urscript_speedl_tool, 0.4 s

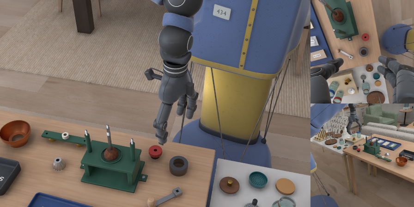R 51 719 721, 3 100 -1, 54 -1 84, 97, tips 0 -65 177, 15 54 178, -15 55 178. Camera 925, 0 67 74, 100 0 0

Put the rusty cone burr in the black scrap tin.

speedl(in_tool([0.092, -0.069, -0.068, -0.06, -0.20, -0.23]), a=5)
rq_move(145)
set_thumb([0.000, 0.027, 0.000])
set_index([0.000, -0.036, -0.041])
set_middle([0.000, -0.037, -0.040])
